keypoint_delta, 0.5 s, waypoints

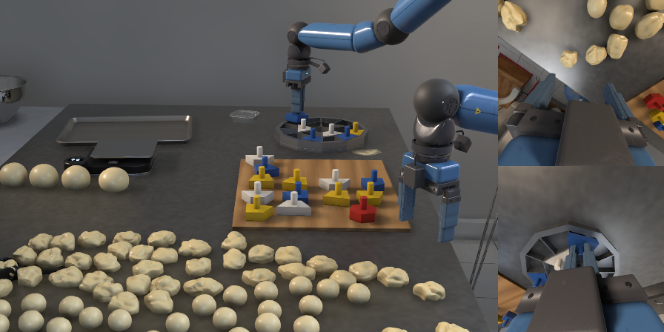R 148 569 2172, 0 100 0, 39 0 92, 14. L 311 523 1189, 0 100 0, -47 0 88, 94. Base. Camera 644, 0 33 94, 100 0 0

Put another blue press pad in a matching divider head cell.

R500503499503500506497500493 L500500500 B500500500
